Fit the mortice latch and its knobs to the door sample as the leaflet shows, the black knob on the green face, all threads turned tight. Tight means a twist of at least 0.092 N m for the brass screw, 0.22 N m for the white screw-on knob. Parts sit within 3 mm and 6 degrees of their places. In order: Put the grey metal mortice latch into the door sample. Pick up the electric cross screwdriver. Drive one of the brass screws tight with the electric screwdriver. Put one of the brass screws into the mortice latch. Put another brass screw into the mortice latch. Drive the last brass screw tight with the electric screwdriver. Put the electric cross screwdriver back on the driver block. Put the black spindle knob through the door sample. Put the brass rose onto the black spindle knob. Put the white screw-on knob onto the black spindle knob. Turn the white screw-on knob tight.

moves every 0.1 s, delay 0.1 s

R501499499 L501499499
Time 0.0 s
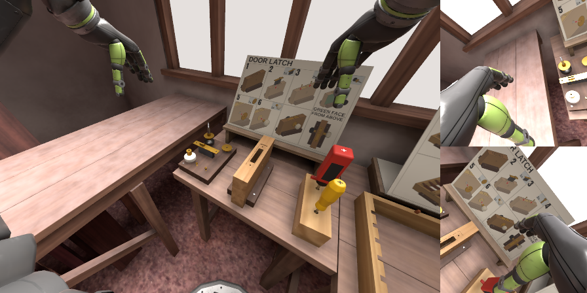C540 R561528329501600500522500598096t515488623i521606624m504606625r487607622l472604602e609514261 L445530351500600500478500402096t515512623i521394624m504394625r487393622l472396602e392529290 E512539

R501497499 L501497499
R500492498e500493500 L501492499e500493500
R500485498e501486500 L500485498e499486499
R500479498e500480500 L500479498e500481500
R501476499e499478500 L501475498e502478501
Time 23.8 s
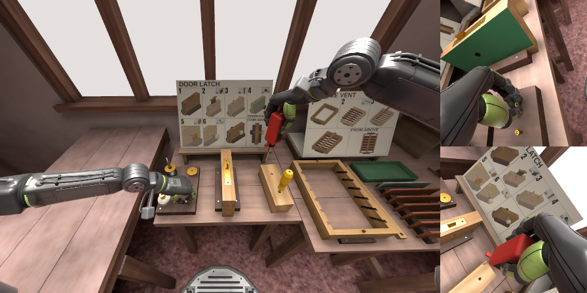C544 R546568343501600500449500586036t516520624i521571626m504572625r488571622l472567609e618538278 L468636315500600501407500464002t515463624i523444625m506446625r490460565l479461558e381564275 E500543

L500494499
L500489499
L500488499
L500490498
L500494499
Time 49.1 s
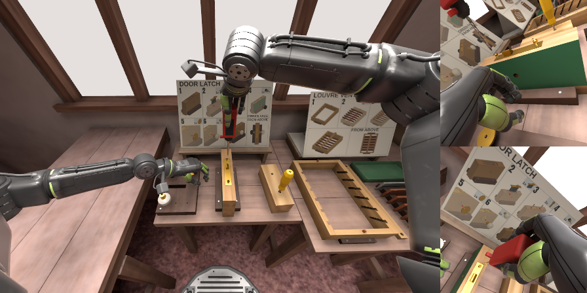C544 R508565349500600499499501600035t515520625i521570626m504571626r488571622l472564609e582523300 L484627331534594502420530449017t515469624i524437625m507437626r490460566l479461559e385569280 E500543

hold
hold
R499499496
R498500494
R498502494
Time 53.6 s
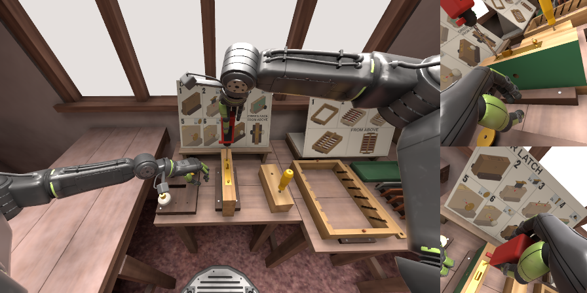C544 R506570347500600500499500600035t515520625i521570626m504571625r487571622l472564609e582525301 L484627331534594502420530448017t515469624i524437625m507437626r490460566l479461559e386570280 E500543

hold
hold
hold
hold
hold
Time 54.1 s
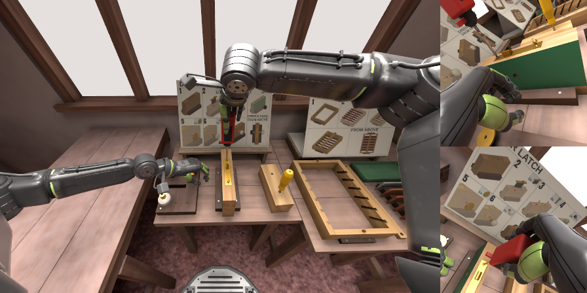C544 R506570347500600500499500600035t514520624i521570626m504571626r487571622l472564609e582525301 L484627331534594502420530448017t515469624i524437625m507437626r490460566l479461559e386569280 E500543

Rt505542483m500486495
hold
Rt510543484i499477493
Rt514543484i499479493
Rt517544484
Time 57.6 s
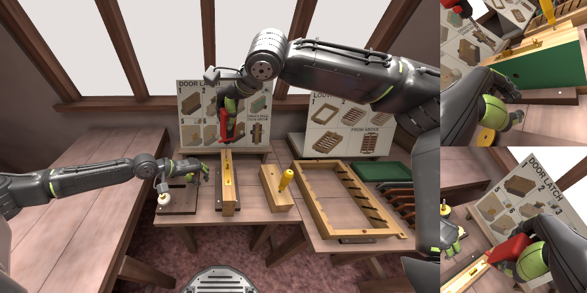C544 R507566346500600499455501589035t521521625i522572626m505570626r487567621l472564609e590529298 L484627331534594502420530448017t515469624i524437625m507437626r490460566l479461559e385569280 E500543

R501486478499511500500
R501491470499514500500e498483493
R501495467499516500500e497482493 Le501497502
R501496467499516500500e494484495
R501498469498516500500e493485496
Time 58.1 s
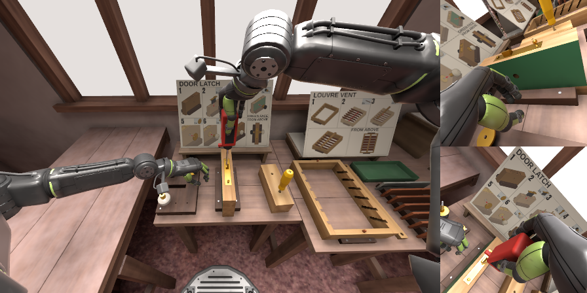C544 R507560332499600498478502598034t522521625i520572626m504570626r487566622l472564609e590521295 L484627331534594502420530448017t515469624i524437625m507437626r490460566l479461559e385569280 E500543

R501501474498513500500
R501505480499509499500
R501508489499505500500
R501509496
R502505499
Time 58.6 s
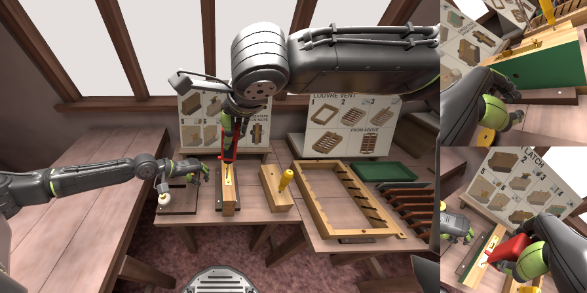C544 R507563322498600497496503600034t523521625i520572626m504570626r487566622l472564609e587516294 L484627331534594502420530448017t515469624i524437625m507437626r490460566l479461559e386569280 E500543

R502501499
hold
hold
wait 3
R501498500
hold
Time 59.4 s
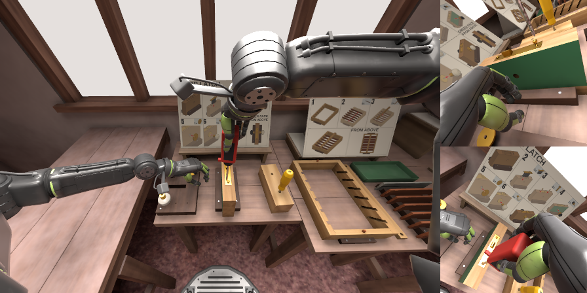C544 R507565322498600496496504600034t523521625i520572626m504570626r487566622l472564609e587517294 L484627331534594502420530448017t515469624i524437625m507437626r490460566l479461559e386569280 E500543

hold
hold
R503499501
R505500502
R505501502
R503502500
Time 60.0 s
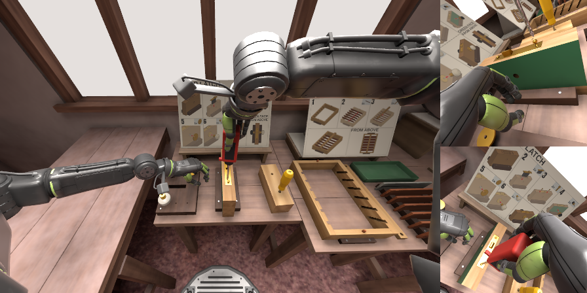C544 R508565323498600496496504600034t523521625i520572626m504570626r487566622l472564609e588518294 L484627331534594502420530448017t515469624i524437625m507437626r490460566l479461559e386569280 E500543

R502503499
R501503499
hold
hold
hold
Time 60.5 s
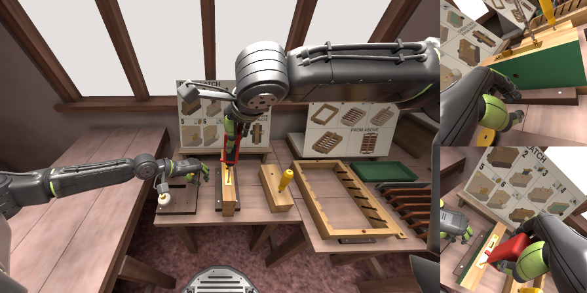C544 R509567324498600496496504600034t523521625i520572626m504570626r487566622l472564609e589519295 L484627331534594502420530448017t515469624i524437625m507437626r490460566l479461559e386569280 E500543

R501499499
R501500499
hold
hold
hold
R501499499
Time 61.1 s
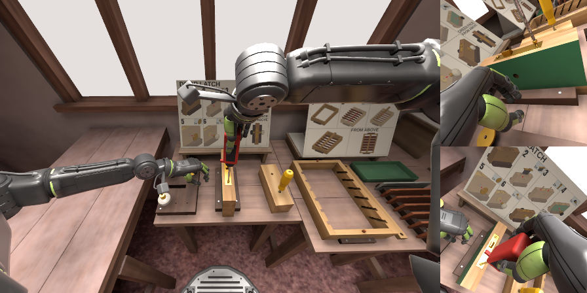C544 R509568324498600496496504600034t523521625i520572626m504570626r487566622l472564609e589519295 L484627331534594502420530448017t515469624i524437625m507437626r490460566l479461559e386569280 E500543

R501500499
R501502498
R501503498
R501503499
R501504499
hold
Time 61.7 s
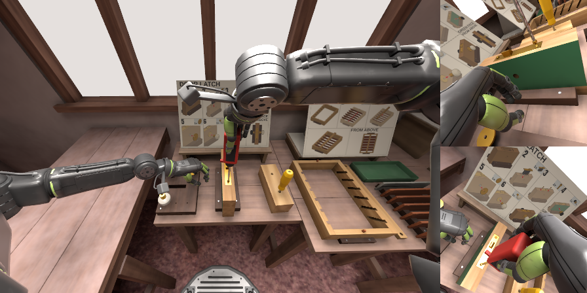C544 R509568324498600496496503600034t523521625i520572626m504570626r487566621l472564609e589520295 L484627331534594502420530448017t515469624i524437625m507437626r490460566l479461559e386569280 E500543

hold
hold
R501504498
hold
R501504498
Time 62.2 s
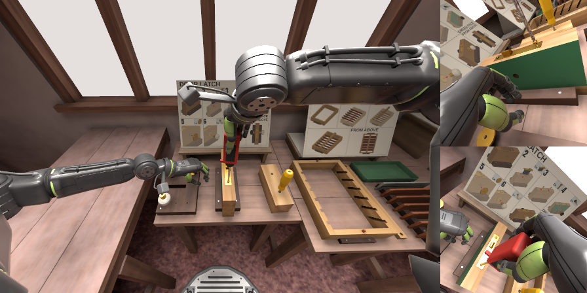C544 R509568324498600496496503600034t523521625i520572626m504570626r487566621l472564609e589520295 L484627331534594502420530448017t515469624i524437625m507437626r490460566l479461559e386569280 E500543

hold
R501504498
hold
R501504498
R501505498
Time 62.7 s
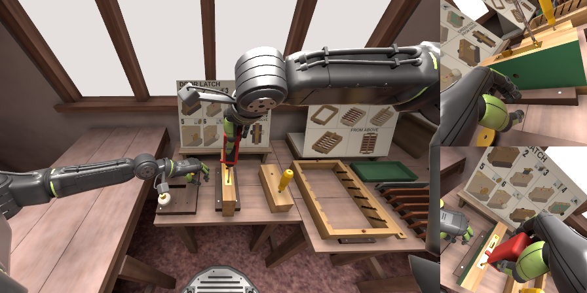C544 R509568324498600496496503600034t523521625i520572626m504570626r487566621l472564609e589520295 L484627331534594502420530448017t515469624i524437625m507437626r490460566l479461559e386569280 E500543

Rt498541483m500487495r501495499
hold
hold
R502505498
hold
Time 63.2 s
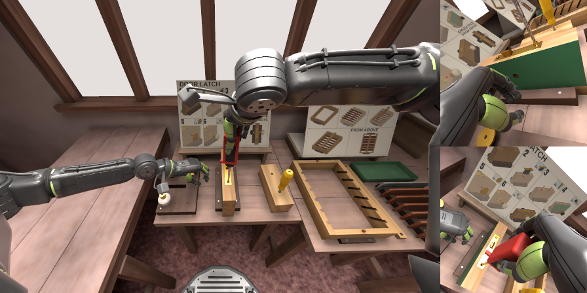C544 R509569324498600497496503600034t523521625i520571626m503569625r487566621l472564609e589520296 L484627331534594502420530448017t515469624i524437625m507437626r490460566l479461559e386569281 E500543

hold
R501505498
hold
hold
R501505498
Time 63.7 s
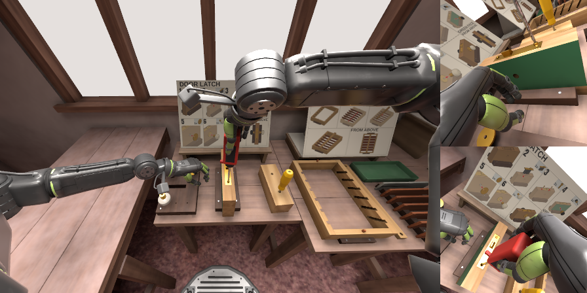C544 R509569324498600497496503600034t523521625i520571626m503569625r487566621l472564609e589520296 L484627332534594502420530448017t515469624i524437625m507437626r490460566l479461559e386569281 E500543

hold
hold
hold
hold
hold
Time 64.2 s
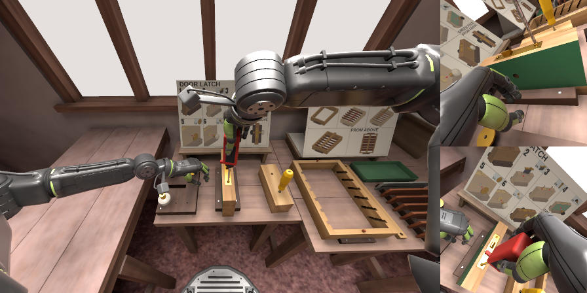C544 R509569324498600497496503600034t523521625i520571626m503569625r487566621l472564609e589521296 L484627331534594502420530448017t515469624i524437625m507437626r490460566l479461559e386569281 E500543

hold
hold
hold
hold
hold
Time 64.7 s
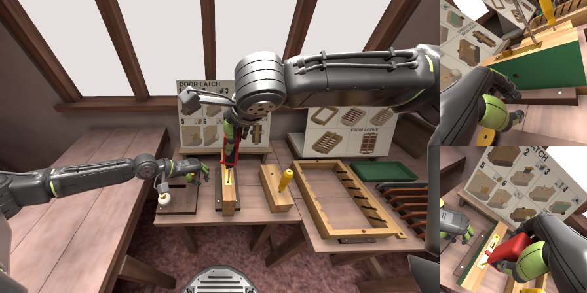C544 R509570324498600496496503600034t523521625i520572626m503569625r487566622l472564609e589521296 L484627331534594502420530448017t515469624i524437625m507437626r490460566l479461559e386569280 E500543

hold
hold
hold
Rt497541483i501475492m500488495r501494498
hold
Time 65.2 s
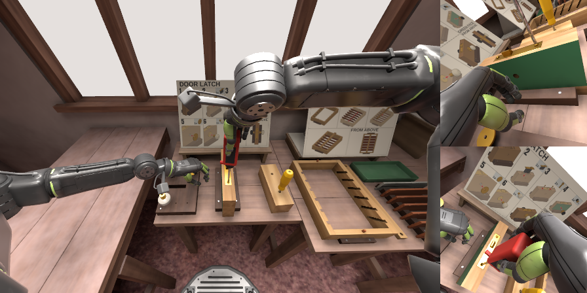C544 R509570324498600496496504600034t523521625i520571626m503569625r487566622l472564609e589521296 L484627331534594502420530448017t515469624i524437625m507437626r490460566l479461559e386569280 E500543

hold
hold
hold
hold
hold
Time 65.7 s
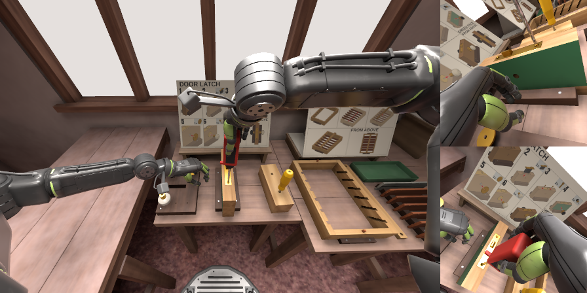C544 R509570324498600496496504600034t522521625i521571626m503569625r487566621l472564609e589521296 L484627331534594502420530448017t515469624i524437625m507437626r490460566l479461559e386569280 E500543

hold
hold
hold
hold
hold
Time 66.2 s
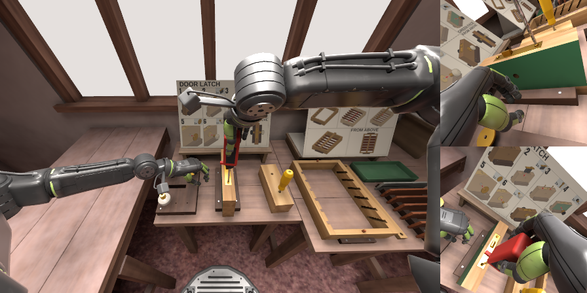C544 R509570324498600496496504600035t521520625i521571626m503569625r487566621l472564609e589521296 L484627331534594502420530448017t515469624i524437625m507437626r490460566l479461559e386569280 E500543

hold
hold
Rt502542484i499477493m501488496r501494498
hold
hold
